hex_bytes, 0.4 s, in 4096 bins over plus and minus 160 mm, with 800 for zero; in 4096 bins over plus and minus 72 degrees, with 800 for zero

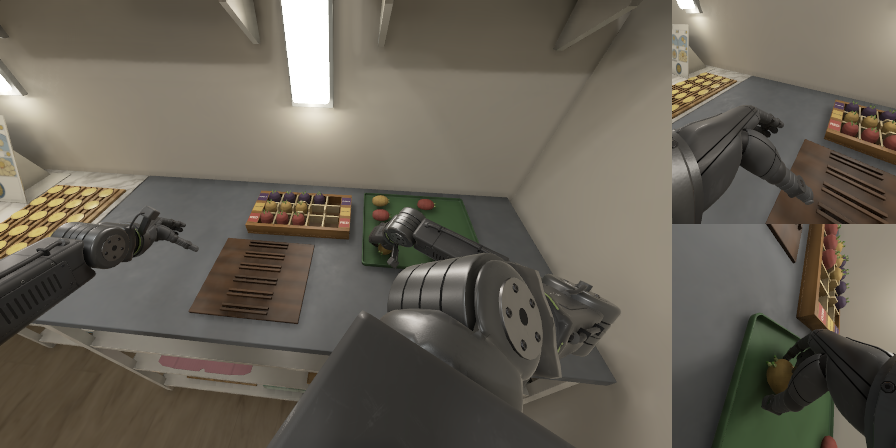R 148 588 481, 39 90 21, -76 19 62, 36, tips 12 6 104, 12 72 105, 6 37 62, -8 33 55, -18 33 49. L -348 439 395, 49 80 36, 66 -7 -75, 81, tips 13 10 103, 18 -89 104, 3 -90 105, -11 -90 102, -24 -88 86. Base. Head -54 45. Camera 1471, 0 71 71, 100 0 0

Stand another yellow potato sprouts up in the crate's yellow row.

82E80F7DC84E5E27EE8DB800800800800800800800800800800800800800800800800800800800800800000800800800800800800800800800800800800800800800800800800800800
